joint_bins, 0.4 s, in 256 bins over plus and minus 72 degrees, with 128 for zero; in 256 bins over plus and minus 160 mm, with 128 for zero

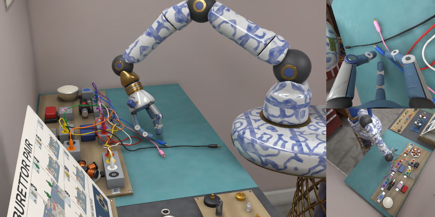R joints 23 56 19 81 2 77 31, 480 -10 858, -47 37 -80, 62 -51 -60, 24, tips 0 -20 147, 18 10 147, -18 10 147. Torso joints 537. Base. Camera 407 1186 1476, 4 -91 -41, -100 -4 1

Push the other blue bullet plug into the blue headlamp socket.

128 131 128 131 128 123 126 44 128 128 128 128 128 128 128 128 128 128 128 128 128
